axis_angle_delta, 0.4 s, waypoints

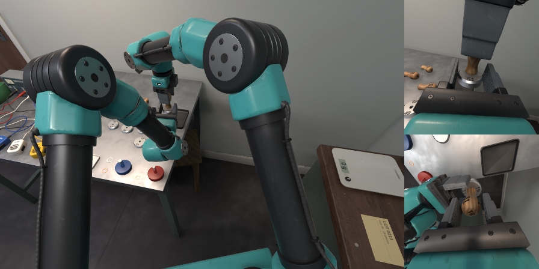R 675 17 230, 0 0 -100, 93 -38 0, 44. L 667 19 180, 94 -28 20, -29 -96 0, 51. Camera 47 -13 699, 65 -11 -75, -17 -99 0

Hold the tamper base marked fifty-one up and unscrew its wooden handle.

right position: -0.1 0.0 0.0; rotation: 0.00 0.00 -1.00 12.1; gripper: 2.2
left position: 0.0 0.0 0.0; rotation: -0.29 -0.96 0.03 0.1; gripper: 4.0
